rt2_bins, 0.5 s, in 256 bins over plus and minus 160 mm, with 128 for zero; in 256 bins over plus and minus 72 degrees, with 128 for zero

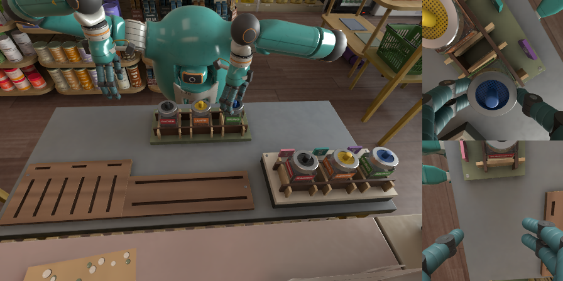R 370 -248 182, -1 1 -100, 100 -5 -1, 74, tips 0 -46 145, 12 45 147, -12 45 147. L 402 111 118, 2 0 -100, -76 66 -2, 53, tips 0 36 145, 12 -35 146, -12 -35 146. Base. Camera 941 -35 595, -63 9 -77, 10 99 4

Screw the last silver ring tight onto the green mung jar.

0 128 128 128 128 128 128 105 128 128 128 128 128 128 128 128 128 128 128 128 128 128 97 140 128 147 133 128 111 131 128 112 131 128 128 128
